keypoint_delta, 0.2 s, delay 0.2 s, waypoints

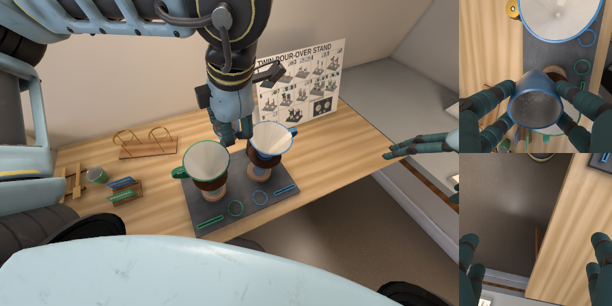R 432 320 158, 0 100 0, -63 0 77, 112, tips 19 -66 131, 19 66 132, -19 66 132, -19 -66 131. L -6 253 227, -4 98 20, 40 20 -90, 38, tips 19 27 131, 19 -28 131, -19 -27 131, -19 28 131. Base. Head 12 57. Camera 1341, 0 84 54, 100 0 0

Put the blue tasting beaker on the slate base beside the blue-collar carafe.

R500500501496499501504501495i500499500m500499500r500500500 L595530423467496507533504486t500493499i500512497m500512497r500488498 B500500500
